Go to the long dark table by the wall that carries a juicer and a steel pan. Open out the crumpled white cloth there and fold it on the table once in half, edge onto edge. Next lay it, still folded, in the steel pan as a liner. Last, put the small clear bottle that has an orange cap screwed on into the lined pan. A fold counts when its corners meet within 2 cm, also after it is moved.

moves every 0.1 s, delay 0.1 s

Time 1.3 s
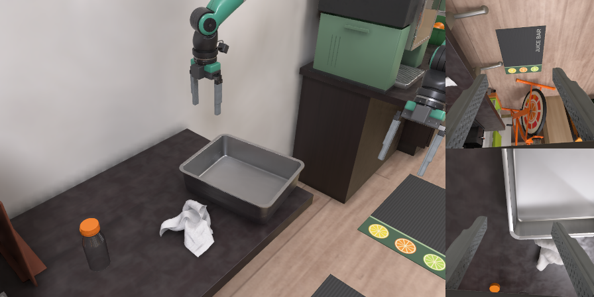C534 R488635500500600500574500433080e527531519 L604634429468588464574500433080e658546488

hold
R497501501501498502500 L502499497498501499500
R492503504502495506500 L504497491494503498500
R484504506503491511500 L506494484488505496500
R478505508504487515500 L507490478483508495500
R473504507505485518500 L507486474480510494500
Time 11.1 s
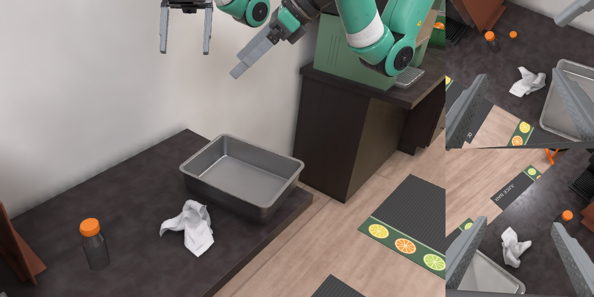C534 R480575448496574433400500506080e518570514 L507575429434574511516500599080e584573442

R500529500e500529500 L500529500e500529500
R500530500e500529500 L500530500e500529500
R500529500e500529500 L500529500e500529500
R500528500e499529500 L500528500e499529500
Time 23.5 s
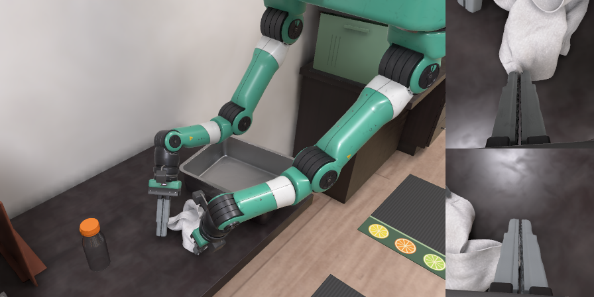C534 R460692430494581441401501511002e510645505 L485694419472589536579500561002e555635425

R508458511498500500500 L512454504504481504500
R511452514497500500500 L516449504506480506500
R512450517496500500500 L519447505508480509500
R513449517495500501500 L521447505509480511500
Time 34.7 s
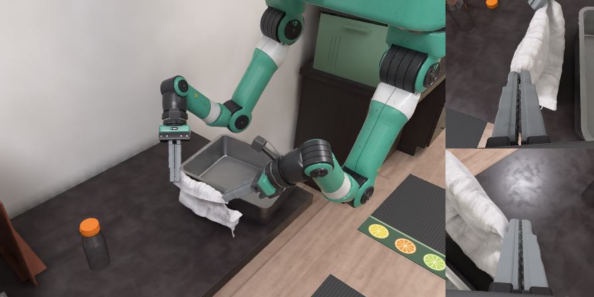C534 R467662443502575433400501498002e508647510 L500656420432569525534499594002e577650432

R475533473508507500500 L466539462495492486500
R475533473506507500500 L466539462496492489500
R475533473504507500500 L466539461497492493500
R475533474502507501500 L466539461498492496500
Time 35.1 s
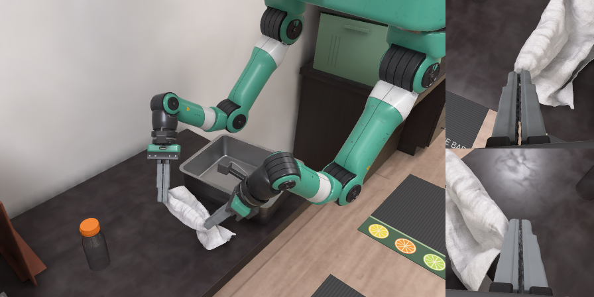C534 R461671436499580440400501504002e506644505 L490666410441579518527499596002e570646429

R474533473501508501500 L466539461499491499500
R474533474500508501500 L467538461499489500500
R475531474499508501500 L468536462499487502500
R477528476498508501500 L470534464499486504500
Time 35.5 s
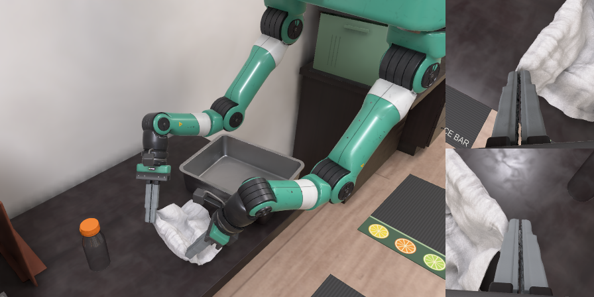C534 R452682426493581442401501512002e502637499 L479680397443581511518499598002e562639423

R479525479496509501500 L472530467500485506500
R481521481496510501500 L476526470500485508500
R484517485496509501500 L480520475500487508500
R487513488496507501500 L485515480500489507500
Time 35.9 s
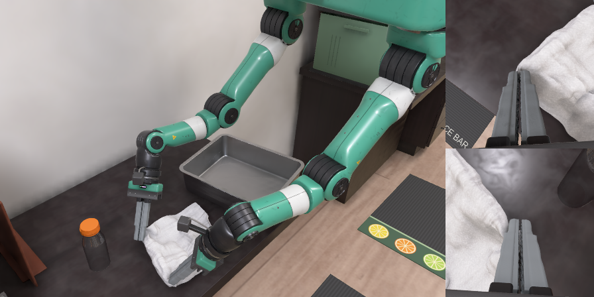C534 R446690420488580441402500521002e499632494 L470689388437578502503500600002e558634420

L490509487
hold
L498502497500498501500
R499501500500501500500
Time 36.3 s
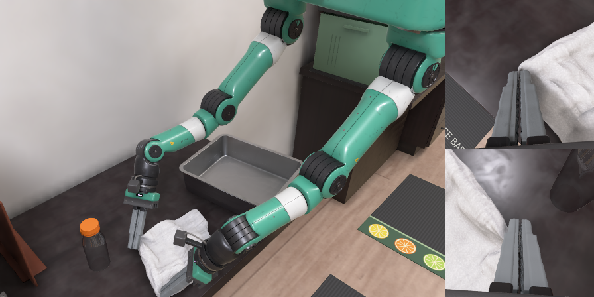C534 R443693417484578439403500525002e497630493 L467692384434575497496500600002e557632419

hold
hold
R500500500
R500500500500500500512 L500500500500500500510
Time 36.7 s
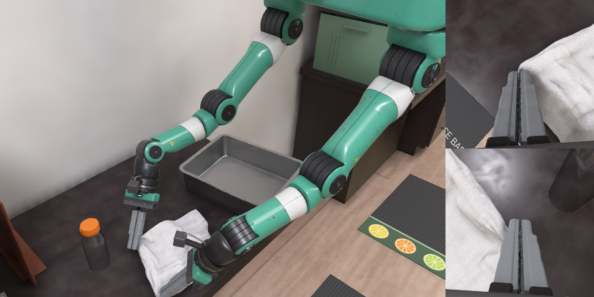C534 R443693417484578439403500526002e497630493 L467693384433574497495500600003e557632419

R500499500 L500499500
R500498500500500500526 L500498500500500500522
R500496500 L500496500
R500495500 L500495500
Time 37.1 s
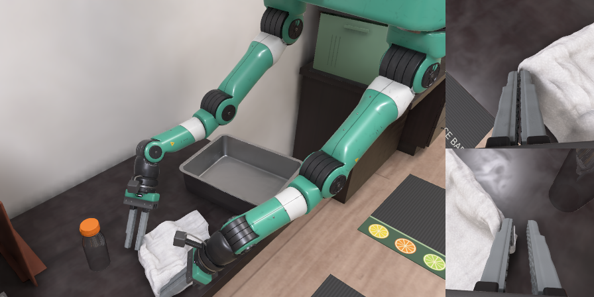C534 R443692417484578439403500526028e498630493 L467692384433574497495500600002e557632419

R500490500 L500490500
R501484500 L501484500
R503474503500498500500 L503474503500501499500
R507467507501496500500 L508468508500504498500
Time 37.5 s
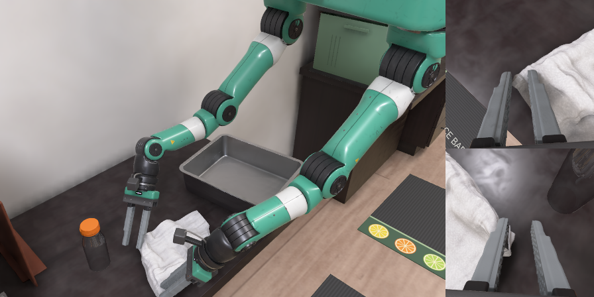C534 R443690417484578439403500526028e498631494 L467690384433574497495500600025e557633419

R516470518502491500500 L519470518500509496500
R526477528504486499503 L530477529499514493505
R534485536504482499500 L539486537499518491500
R539490540504479499505 L544490542499520490500
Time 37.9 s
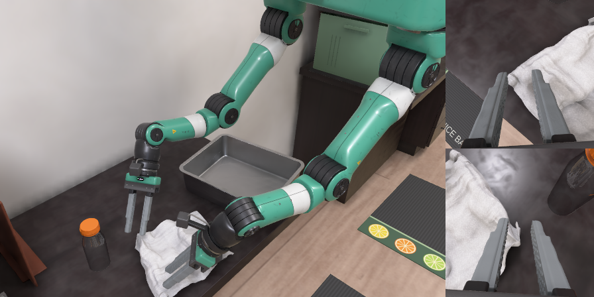C534 R448680423489579440401500517031e501637499 L473680389437577502504501600030e562638422

R540492541502478499500 L545492544499522489500
R540492541501477499500 L545493544498522490504
R540492541500477499500 L545493544498521491500
R540492541499476499500 L545494544499520493500
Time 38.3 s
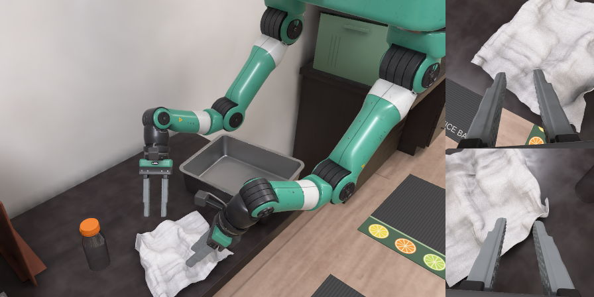C534 R460677435503581441400500495033e505643506 L486677402447584513526501597034e567644427

R538493540497476499500 L543494542499518495500
R536493537497477499503 L541494539500517497503
R530494531497480498500 L534495534500514498500
R524496525497483498500 L527496526501511499500
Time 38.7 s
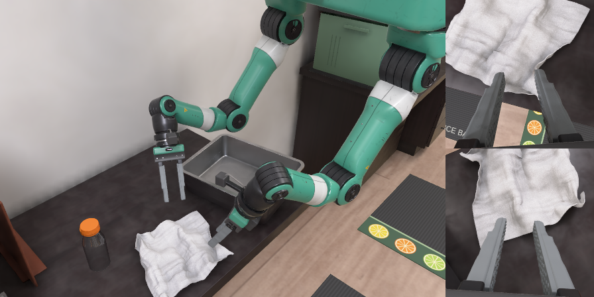C534 R470675446516579441403500474036e507646511 L498676413454586520541501591037e571647430

R515497516 L517498517
hold
hold
R501500501500499500500
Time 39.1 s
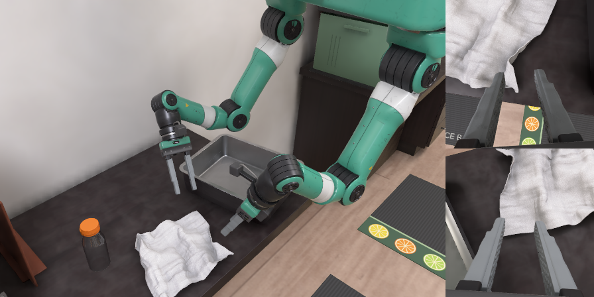C534 R476674452525578442408500460036e508648514 L505675420456586525550500587037e575650433

hold
hold
hold
hold
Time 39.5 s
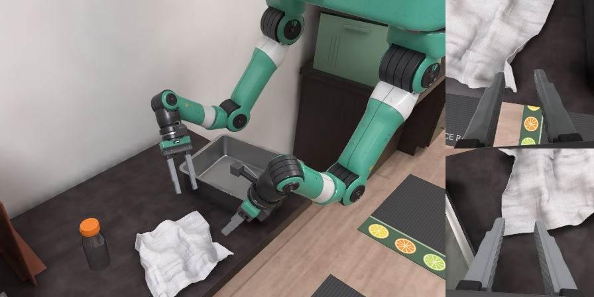C534 R476674452526578442408500460036e508648514 L505675420457586525550500587037e575650433

R494501492501503500500 L496501500500499500497
R487503484502507501497 L491503499500497500500
R477504472503513501500 L484506497500494500500
R469506463504518502500 L478508496500492500500
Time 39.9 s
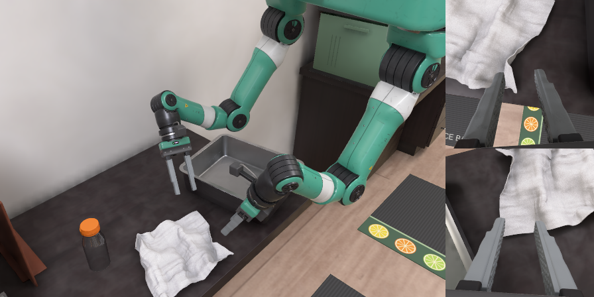C534 R474675450523578443407501463036e507647512 L504675420456587525549500587033e574650433

R463507456503522502497 L474510495500491501497
R460507452503524502500 L472510495501492503500
R458507451501524501500 L471511495501492504497
R458507451499525501497 L471511495501492505500
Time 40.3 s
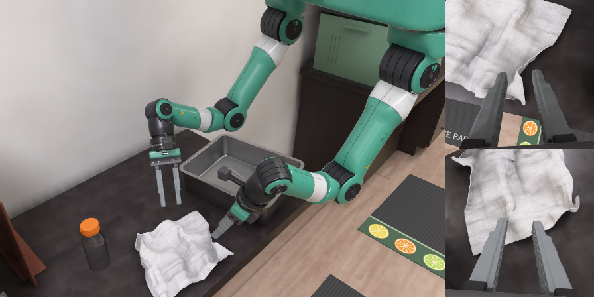C534 R465677439512581442402501481030e505643506 L497678419454586521542500591031e572649433

R458507451497524501500 L471511495501491506497
R460507454496524501497 L472510495502490506500
R465506460496521501500 L477509495502491505497
R472504468496517501500 L481507496501492504500
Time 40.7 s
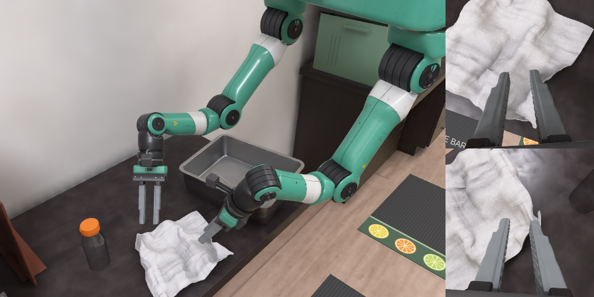C534 R451679422495580440400501509024e499634496 L487681417447583518532500595021e570648433

R482502480 L488504498500495503497
R491501489
L498501500500499501497
hold
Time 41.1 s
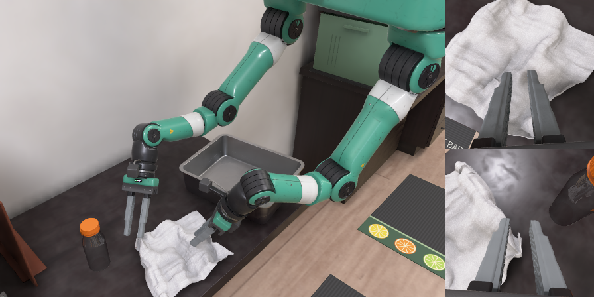C534 R445680416488578439402501520024e498631493 L483683416444581515527500596019e569648434

L500500500500500500497
hold
R501501501500501500497
R505502502497503501500 L500503500
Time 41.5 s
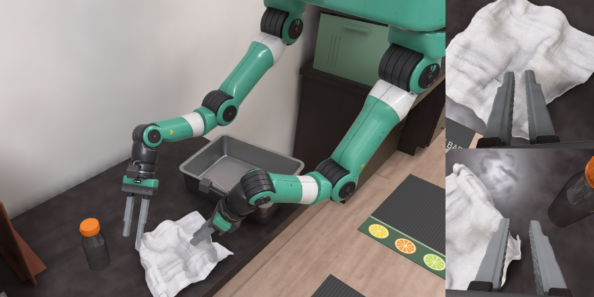C534 R445680415487578438402500521024e498631493 L483683416443581515527500596013e569648434

R511504503494505502500 L500507500
R520507505490508503497 L501513500501500500500
R526511507487509504500 L501518500
R524518507489508503497 L501521500
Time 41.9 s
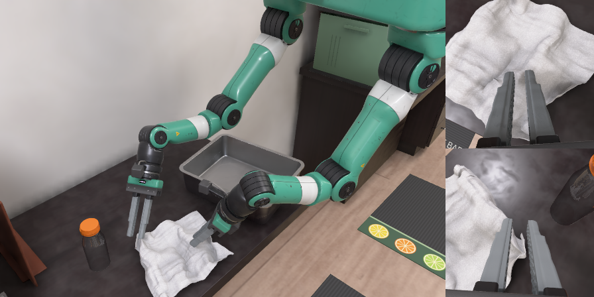C534 R448681416482574435403500526018e506640498 L483685416444581516527500596013e570648434

R516525505492505502500 L501522500
R508530502496503501497 L500522500
R502531501 L500520499
R498527500499500501497 L500517500
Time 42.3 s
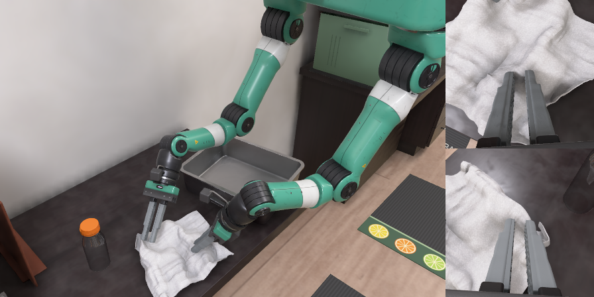C534 R453689418476567430405500532012e512646503 L483692416444581516527499596013e571649434

R495521501 L500513500
R488513501500500500497 L500508500
R482507502
R478502502
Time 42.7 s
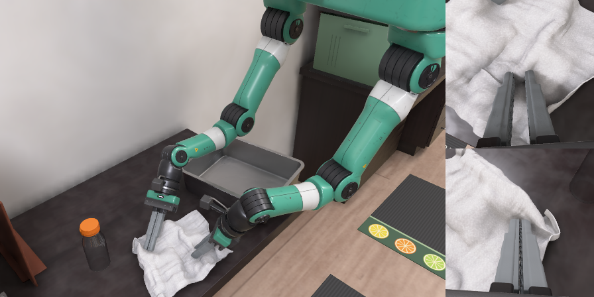C534 R452695418476567429405500532000e510644502 L483695416443581516527500596012e571649434

R477502503
R477502503
R476502503
R475502504
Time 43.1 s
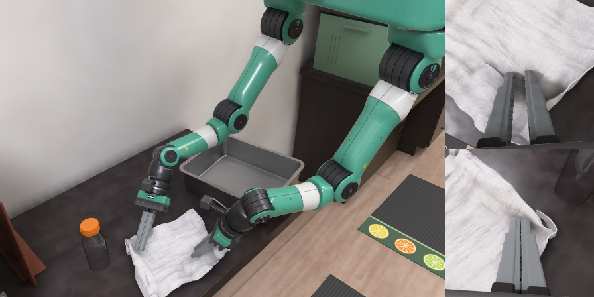C534 R446695418476567429405500532000e506641500 L483695416443581516527500596012e571649434

R476502504
R479502504
R482502504
hold
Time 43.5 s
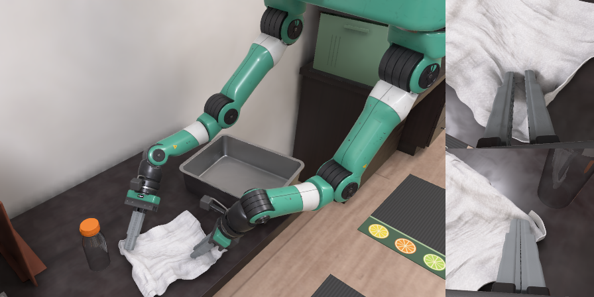C534 R438695419477566429405501532000e497633498 L483695416442580516527500596012e571649434

hold
R497502502
hold
hold
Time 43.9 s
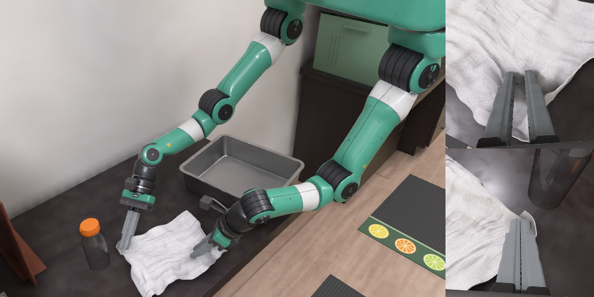C534 R436695419477567429405501532000e496631497 L483695416442580516527500596012e571649434

hold
R502503503 L506503504
R506503504 L510503507500501498500
R512503505 L515503511500503498500
